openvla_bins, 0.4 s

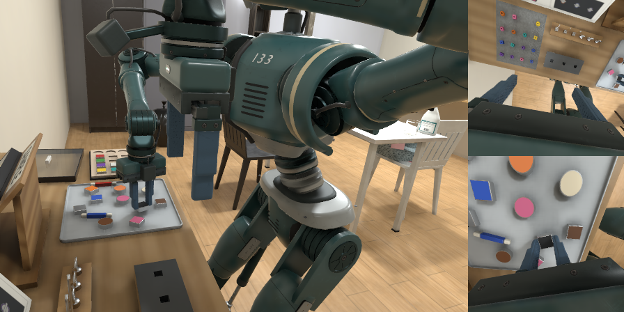R -236 118 850, -9 94 34, 76 -16 63, 27. L -54 10 382, -9 93 34, -37 -35 86, 110. Base. Camera 455, 9 -93 -34

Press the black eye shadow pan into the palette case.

109 94 154 128 137 131 41 128 128 128 128 128 128 255 128 128 128
